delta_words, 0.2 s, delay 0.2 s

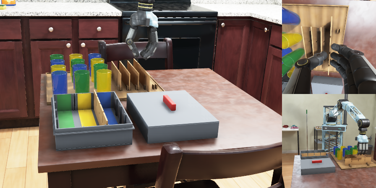R 11 352 1523, -6 100 -2, 97 7 24, 9, tips 0 -18 176, 30 15 178, 0 15 178, -30 15 178. Camera 1247, 1 33 94, 100 -3 0

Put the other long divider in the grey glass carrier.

R right 1 down 7 away 3 tipaway 0 close 1t500500500i500500500m500500500r500500500
